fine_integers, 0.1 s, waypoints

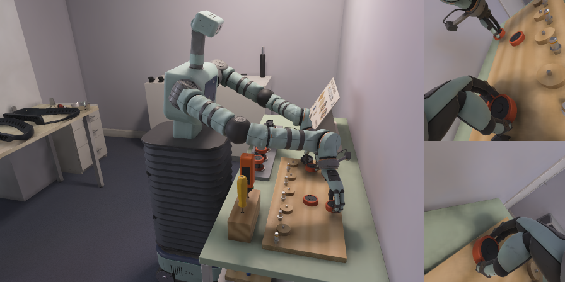R 648 -437 60, 0 1 -100, 26 -96 -1, 43, tips 13 10 104, 20 66 105, 5 65 105. L 580 -162 51, -1 0 -100, -71 71 0, 43, tips 13 -11 105, 20 -67 105, 5 -66 105. Base. Camera 542 -1339 661, -29 87 -40, 96 29 -5
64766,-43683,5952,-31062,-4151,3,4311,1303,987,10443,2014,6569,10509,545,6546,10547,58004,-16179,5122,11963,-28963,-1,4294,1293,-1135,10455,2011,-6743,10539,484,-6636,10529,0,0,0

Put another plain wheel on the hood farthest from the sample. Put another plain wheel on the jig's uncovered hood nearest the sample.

65729,-39507,10222,-30802,-5663,-4,2832,1389,3136,10052,1901,5511,10337,524,5406,10186,57111,-14400,9579,12042,-29051,-35,2897,1375,-3196,10042,1894,-5658,10416,486,-5564,10293,1,-10,0
